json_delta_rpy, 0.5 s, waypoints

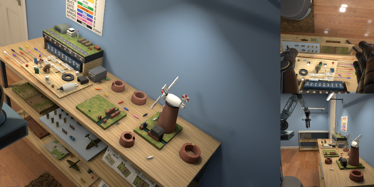R 371 580 339, 0 0 -100, 0 100 0, 152, tips 0 -89 176, 30 87 179, 0 87 179, -30 87 179. Base. Camera -250 -865 1106, 70 41 -58, 60 -78 18

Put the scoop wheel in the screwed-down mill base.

{"arm": {"position": {"x": 55.6, "y": -11.2, "z": -24.0}, "rotation": {"roll": 0.5, "pitch": 1.3, "yaw": -0.7}, "grip": 0.78, "thumb": {"thumb_x": 0.0, "thumb_y": 16.0, "thumb_z": 0.1}, "index": {"index_x": 0.0, "index_y": -20.9, "index_z": 0.0}, "middle": {"middle_x": 0.0, "middle_y": -20.9, "middle_z": 0.0}, "ring": {"ring_x": 0.0, "ring_y": -20.8, "ring_z": 0.0}}, "base": {"forward": 0.2, "left": 0.0, "turn_left": 0.0}}
